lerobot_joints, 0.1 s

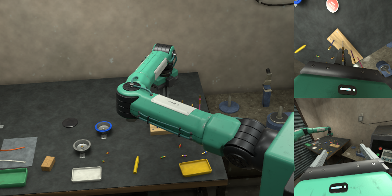R joints 29 22 -1 134 -92 73 -16, 467 -105 393, 29 96 -7, 96 -28 4, 110. L joints 19 90 -24 77 -89 84 62, 450 752 146, 1 0 -100, 97 -26 1, 7. Torso joints 653. Camera -932 -113 1280, 68 47 -57, 54 -84 -4
{"right_j1.pos": 28.9, "right_j2.pos": 22.2, "right_j3.pos": -0.9, "right_j4.pos": 133.9, "right_j5.pos": -92.0, "right_j6.pos": 73.1, "right_j7.pos": -16.3, "right_grip.pos": 100, "left_j1.pos": 19.1, "left_j2.pos": 89.6, "left_j3.pos": -24.3, "left_j4.pos": 77.3, "left_j5.pos": -89.2, "left_j6.pos": 84.3, "left_j7.pos": 62.2, "left_grip.pos": 6, "t1.pos": 653.3}

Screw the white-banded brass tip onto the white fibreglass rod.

{"right_j1.pos": 28.9, "right_j2.pos": 22.2, "right_j3.pos": -1.0, "right_j4.pos": 133.9, "right_j5.pos": -92.0, "right_j6.pos": 73.1, "right_j7.pos": -16.3, "right_grip.pos": 100, "left_j1.pos": 19.2, "left_j2.pos": 89.5, "left_j3.pos": -24.2, "left_j4.pos": 77.2, "left_j5.pos": -89.4, "left_j6.pos": 84.5, "left_j7.pos": 31.9, "left_grip.pos": 0, "t1.pos": 653.3}
